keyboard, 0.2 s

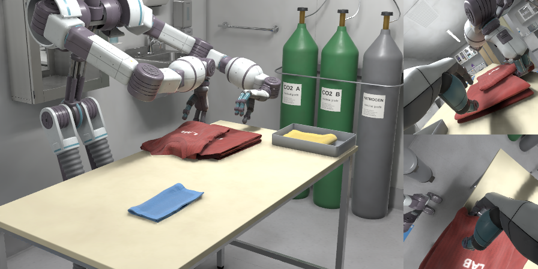R -54 694 2469, -42 69 -59, 41 72 56, 66, tips 21 15 153, 30 101 155, 6 101 154. L 180 666 2470, -37 74 -56, 42 67 61, 50, tips 21 -23 153, 30 -93 155, 6 -93 154. Base. Camera 764, 0 29 96, 100 0 0

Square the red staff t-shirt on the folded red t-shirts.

R> d2 r7 w2 k2 j2
